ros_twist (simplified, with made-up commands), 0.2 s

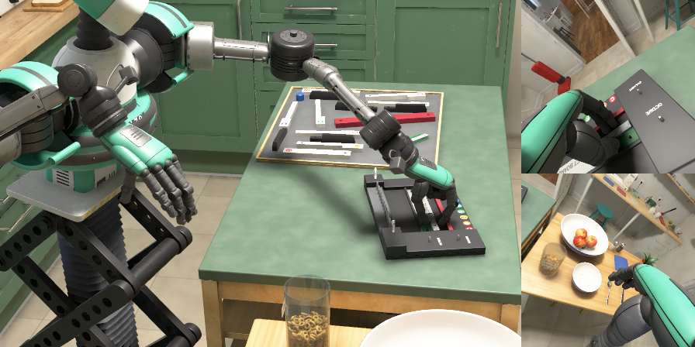R 403 -332 269, 1 0 -100, 100 1 1, 96, tips 15 -12 123, 21 106 124, 4 106 125, -13 107 122, -28 104 102. L 693 189 27, 2 2 -100, -89 -45 -2, 15, tips 15 -31 124, 23 -62 125, 6 -60 125, -10 -41 61, -22 -40 56. Base. Camera 1098 -1283 915, -42 78 -46, 89 45 -4

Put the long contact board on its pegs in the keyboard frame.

right_twist: {linear: {x: 0.000, y: 0.000, z: 0.000}, angular: {x: 0.00, y: 0.00, z: 0.00}}
right_gripper: {position: 0.096}
right_thumb: {thumb_x: 0.000, thumb_y: 0.000, thumb_z: 0.000}
right_index: {index_x: 0.000, index_y: 0.000, index_z: 0.000}
right_middle: {middle_x: 0.000, middle_y: 0.000, middle_z: 0.000}
right_ring: {ring_x: 0.000, ring_y: 0.000, ring_z: 0.000}
right_little: {little_x: 0.000, little_y: 0.000, little_z: 0.000}
left_twist: {linear: {x: -0.002, y: 0.004, z: 0.068}, angular: {x: 0.01, y: 0.01, z: -0.01}}
left_gripper: {position: 0.016}
left_thumb: {thumb_x: 0.000, thumb_y: 0.000, thumb_z: 0.000}
left_index: {index_x: 0.000, index_y: 0.000, index_z: 0.000}
left_middle: {middle_x: 0.000, middle_y: -0.006, middle_z: 0.000}
left_ring: {ring_x: 0.000, ring_y: 0.000, ring_z: 0.000}
left_little: {little_x: 0.000, little_y: 0.000, little_z: 0.000}
cmd_vel: {linear: {x: 0.000, y: 0.000}, angular: {z: 0.00}}
